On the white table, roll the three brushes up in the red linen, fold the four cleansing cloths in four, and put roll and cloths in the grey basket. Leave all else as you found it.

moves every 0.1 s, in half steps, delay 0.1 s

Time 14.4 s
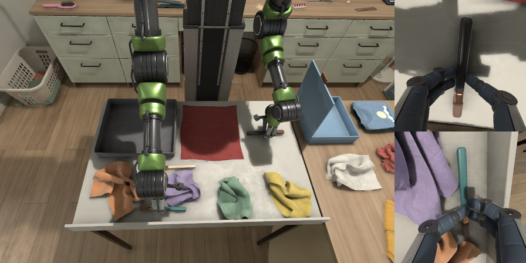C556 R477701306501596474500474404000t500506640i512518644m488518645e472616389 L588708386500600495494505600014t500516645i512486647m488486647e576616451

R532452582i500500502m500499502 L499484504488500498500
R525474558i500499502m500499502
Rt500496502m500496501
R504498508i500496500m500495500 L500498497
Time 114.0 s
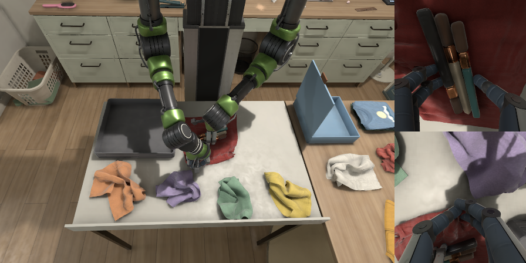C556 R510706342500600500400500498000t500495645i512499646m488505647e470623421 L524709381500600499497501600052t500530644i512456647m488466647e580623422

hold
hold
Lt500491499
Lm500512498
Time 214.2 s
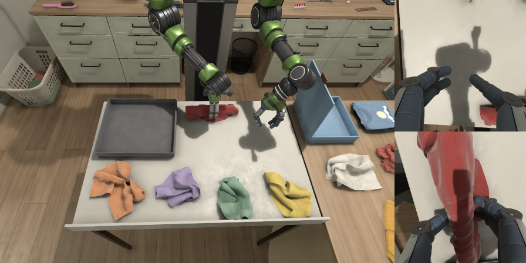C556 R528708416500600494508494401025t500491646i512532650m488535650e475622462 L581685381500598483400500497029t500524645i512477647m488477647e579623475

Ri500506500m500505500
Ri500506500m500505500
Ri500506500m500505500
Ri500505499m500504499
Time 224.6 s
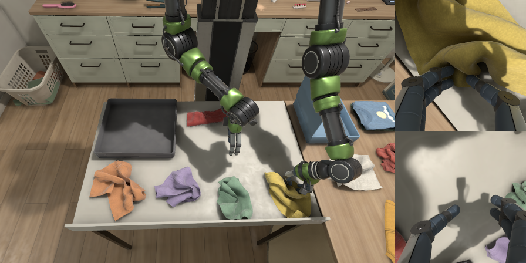C556 R545698366501598481508481402049t500491646i512557647m488557647e491622424 L607710324501600499413501550015t500516643i512483645m488484645e606609388

L500502503t500491497i500508498m500508498
Li500506499m500505499
L502500501t500496500m500504500
L500502503i500504500m500504500
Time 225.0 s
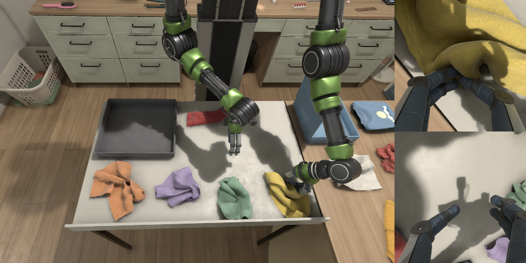C556 R545698366501598481508481402049t500491646i512557647m488557647e491622424 L607711324501600499413501550000t500507640i512492643m488492643e606609388

L500502503t500496499i500504499
L500504503t500495498i500505499m500505499
Lt500494498
hold
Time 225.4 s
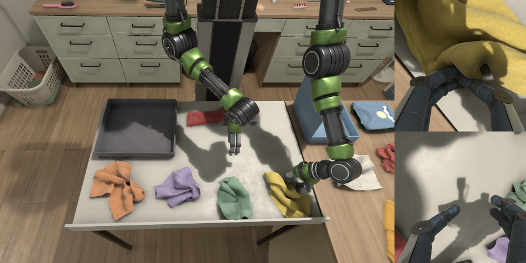C556 R545698367501598481508481402049t500491646i512557647m488557647e491622424 L608711324501600499414502550000t500507641i512493644m488493643e606609387

Lm500505499
hold
Li500505499
Lt500493498
hold
L499504504t500493497i500505498m500506498
Lt500492497i500506498
hold
L499498502
L497488500497500500500
L496474499493500499500
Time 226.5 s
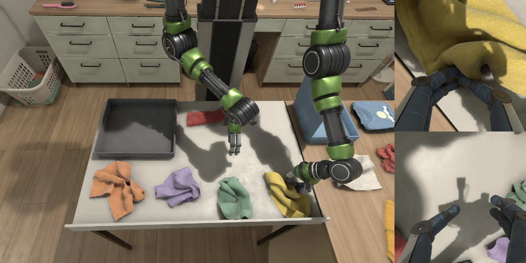C556 R545698366501598481508481402049t500491646i512557647m488557647e492622424 L608710324501600499413502550000t500507642i512493644m488493644e606609387

L491450498486502502500m500507498
L487424500479502501500i500507497
L483408505472504500500t500492496
L483402509466506498500m500507497
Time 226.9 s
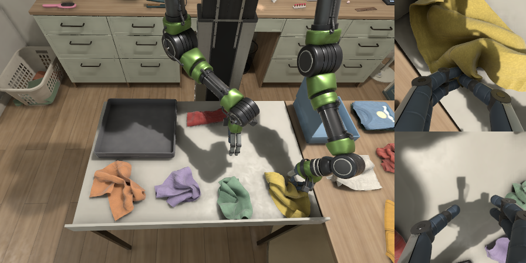C556 R545699366501598481508481402049t500491646i512557647m488557647e491622424 L607704323501600493414504551000t500506643i512494645m488494645e604614396

L484406513464510497500
L485414516463514496500
L486420517464516494500
L486426517462518493500
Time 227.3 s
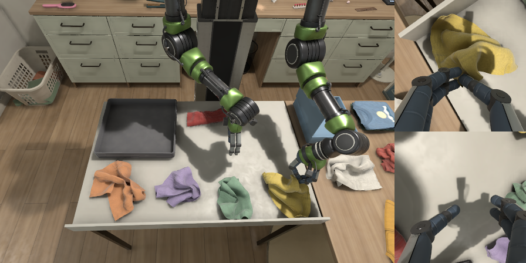C556 R545698367501598481508481402049t500491646i512557647m488557647e491622424 L604689324501597474416515553000t500506643i512494645m488494645e601620413

L485426519463518491500
L484426520463520491500
L484422523465520490500
L483418525464518487500
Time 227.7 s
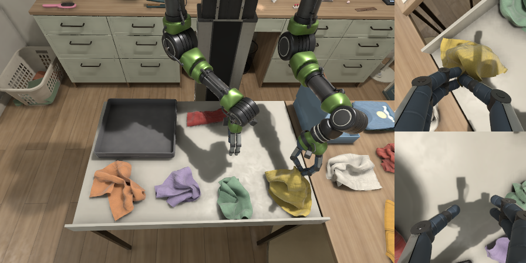C556 R545698366501598481508481402049t500491646i512557647m488557647e491622424 L602675327501588452424532557000t500506643i512494645m488494645e597622430

L482414526466518485500
L482412529467518484500
L481412531468518482500
L482414532468518482500
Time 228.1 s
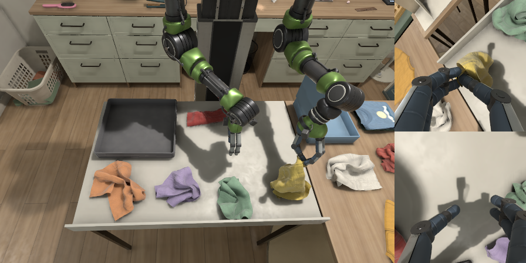C556 R545698366501598481508481402049t500491646i512557647m488557647e492622424 L600663330502578438432546557000t500506643i512494645m488494645e595622439

L481414536468518482500
L483414538468518479500
L483418538471518479500
L484424536473516479500
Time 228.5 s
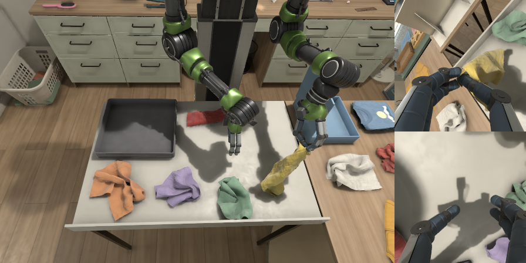C556 R545698366501598481508481402049t500491646i512557647m488557647e492622424 L597649335502566425443563553000t500506643i512494644m488494645e594621450

L485438532478514483500
L489452524483510486500
L492470517
hold
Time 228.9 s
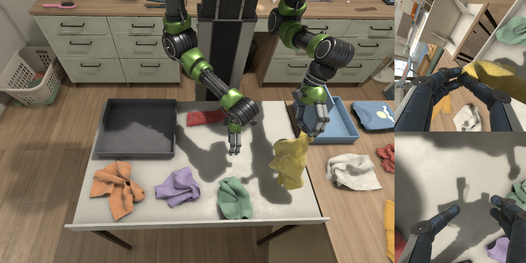C556 R545698366501598481508481402049t500491646i512557647m488557647e492622424 L594637340502554416455576548000t500506643i512494644m488494645e594619461

hold
hold
hold
L500498503
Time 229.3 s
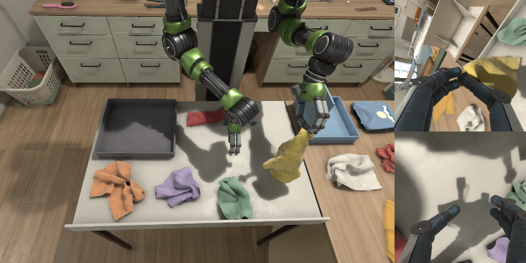C556 R545698366501598481508481402049t500491646i512557647m488557647e492622424 L594636340502553415456577547000t500506643i512494644m488494645e594619461

hold
hold
hold
hold
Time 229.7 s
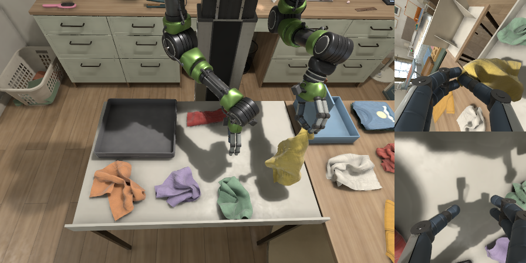C556 R545698366501598481508481402049t500491646i512557647m488557647e492622424 L594636340502553415456577547000t500506643i512494644m488494645e593619461

hold
hold
hold
hold
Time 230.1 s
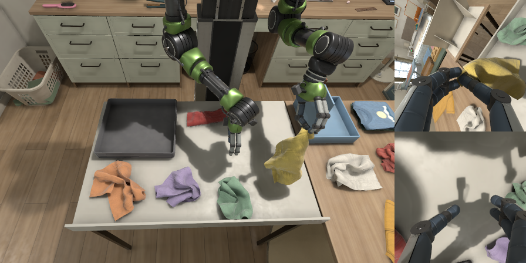C556 R545699366501598481508481402049t500491646i512557647m488557647e492622424 L594636340502553415456577547000t500506643i512494644m488494645e593619461

hold
hold
hold
hold
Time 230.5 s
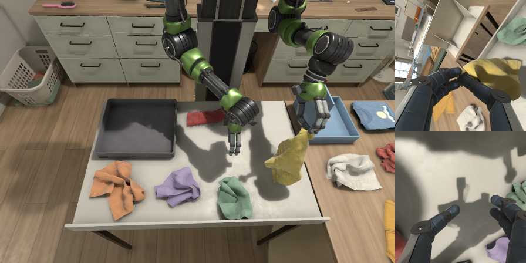C556 R545699366501598481508481402049t500491646i512557647m488557647e492622424 L594636340502553415456577547000t500506643i512494644m488494645e593619461

hold
hold
hold
hold
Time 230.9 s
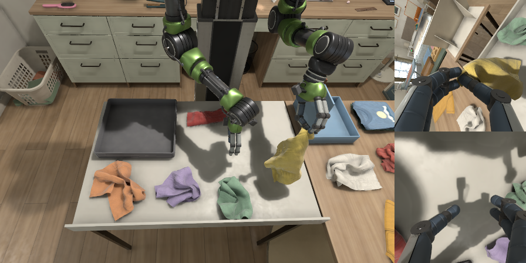C556 R545699366501598481508481402049t500491646i512557647m488557647e492622424 L594636340502553415456577547000t500506643i512494644m488494645e593619461

hold
hold
hold
hold
